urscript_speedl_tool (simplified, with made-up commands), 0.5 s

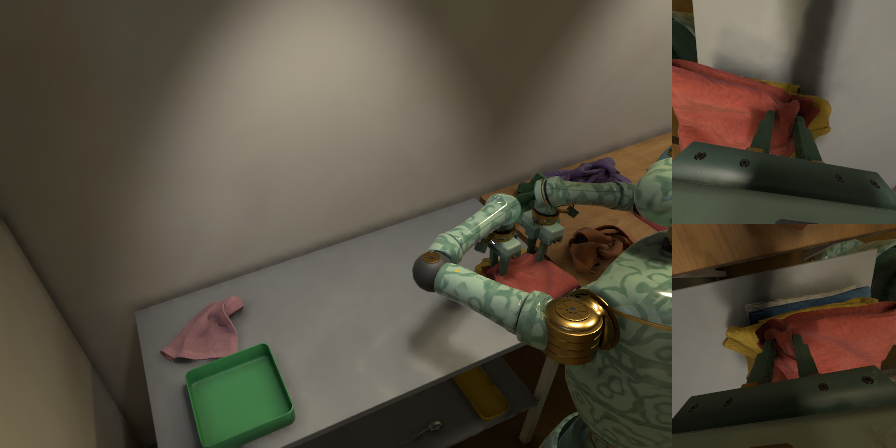R 514 1056 1085, -4 100 -9, 44 -7 -89, 27. L 398 1053 1035, 9 100 -2, -44 6 89, 27. Base. Camera 1152, -4 64 77, 100 6 0

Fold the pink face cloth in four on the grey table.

right: speedl(in_tool([0.000, -0.023, 0.001, 0.03, 0.00, 0.01]), a=5)
right: rq_move(154)
left: speedl(in_tool([0.001, 0.023, 0.000, -0.03, 0.00, 0.00]), a=5)
left: rq_move(142)
set_base([0.000, 0.000, 0.000])
